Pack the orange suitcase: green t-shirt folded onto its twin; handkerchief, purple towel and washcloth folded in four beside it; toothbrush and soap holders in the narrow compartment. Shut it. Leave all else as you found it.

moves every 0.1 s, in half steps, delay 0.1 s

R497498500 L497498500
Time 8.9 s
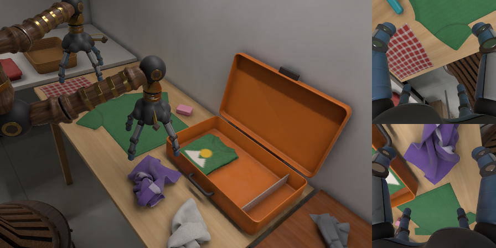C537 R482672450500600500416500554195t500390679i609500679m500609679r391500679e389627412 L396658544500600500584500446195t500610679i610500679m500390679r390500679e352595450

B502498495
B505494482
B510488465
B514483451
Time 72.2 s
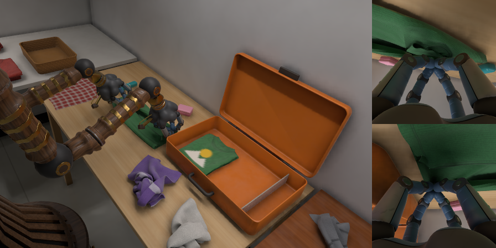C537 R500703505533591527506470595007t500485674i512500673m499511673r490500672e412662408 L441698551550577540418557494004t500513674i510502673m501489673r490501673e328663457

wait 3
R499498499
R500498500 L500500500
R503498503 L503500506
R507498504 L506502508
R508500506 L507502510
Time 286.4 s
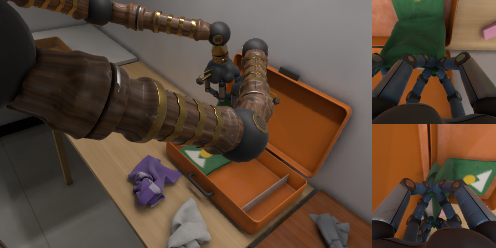C537 R572654478517596521402514512005t500487677i509499674m502512676r484500677e533588361 L551654504523596512403522512009t500514674i512504673m500485675r487500674e430574496

Ri495501497
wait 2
R499502499 L499502499
R497508497 L499508499
R499516496499500501500 L497514497499500501500
R499520496 L496518496
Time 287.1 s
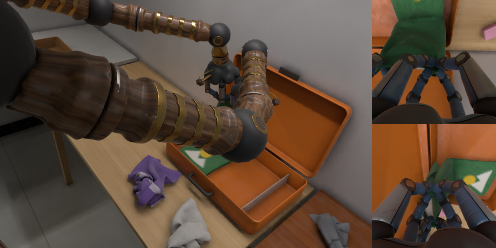C537 R572656477516597520402514512005t500487677i509499674m502512676r484500677e533588362 L551656504523597512403522512009t500514674i512504673m500485675r487500674e430575496

R493518493499500501500 L492518494499500501500
R486512489497500503500 L484514490497500503500
R479508482497500503500e501500499 L477508483499500504500
R470506473496500504500 L469506475497500506500
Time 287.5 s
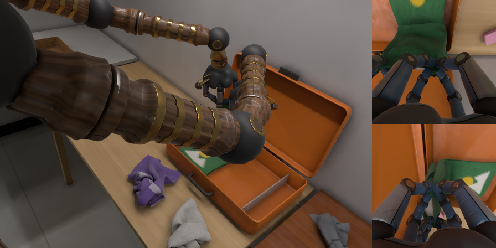C537 R570660476514597519401512512005t500487677i509499674m502512676r484500677e531590362 L549660502521597510403520512009t500514674i512504673m500485675r487500674e430577495

R467506468496500504500t500507496i493501496m498488493r515500492 L466506469496500504500e490506504
R466508469496500507500t500510494i490501494m498485491r518500489 L467508470496500504500
R469512472496500507500t500512493i487501492m498482489r521500487 L469510475494500506500
R469512475494500506500t500514491i484501489m498479486r524499484 L469512475496500507500
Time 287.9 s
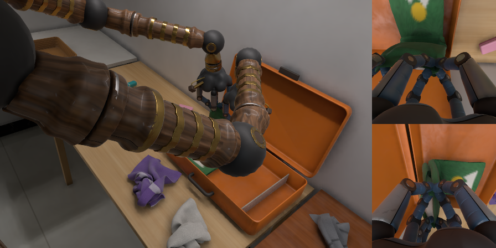C537 R563662470511598516401509512004t500488676i508499673m502512676r484501677e532593357 L542662496518598508402517511009t500514674i512504673m500485675r487500674e426579497

R472512475494500506500t500516489i481501487m498476483r527499482 L470512476496500507500
R472514475494498506500t500514491i484501489m498478485r524499484 L470512476494500506500
R472516475493498507500t500516490i482501487m498476483r527499482 L470514476494502506500
R473516476493500507500t500510494i489501493m498484490r519499489 L472516477494502508500
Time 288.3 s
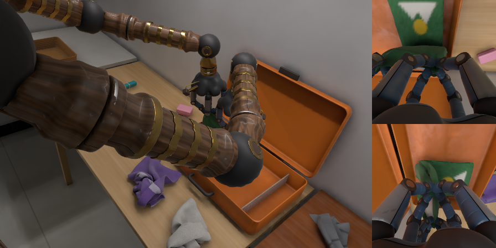C537 R556665464507599512401505511004t500488676i508499673m502512676r484501677e531597353 L535665490513599504401513511009t500514674i512504673m500485675r487500674e423582497

R475518477494500508500t500507496i493501496m498488493r514499492 L475518477494500508500e506504494
R475522477494500508500t500506496i495501497m498489494r513499493 L476520479493500507500
R476522479493500507500t500507496i493501496m498488493r515499492 L475522480494500508500
R476522479493500507500t500506497i495501497m498489494r513499493 L475524480493500510500
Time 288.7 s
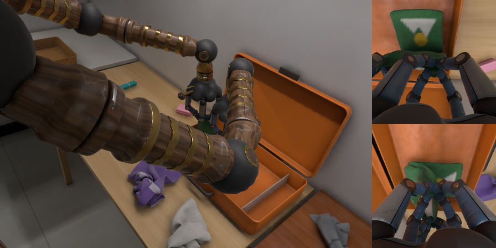C537 R550670460501600508401500511005t500488677i508499674m502512676r484501677e529600351 L530670486508600499401508511009t500514674i512504673m500485675r487500674e421584497

R477526480494500508500 L476526479492500508500
R479528479494500508500i494501497 L477526480493500507500
R479526479493500507500 L477526483496500507500
R480526480493500504500t500507496 L479526482496500507500
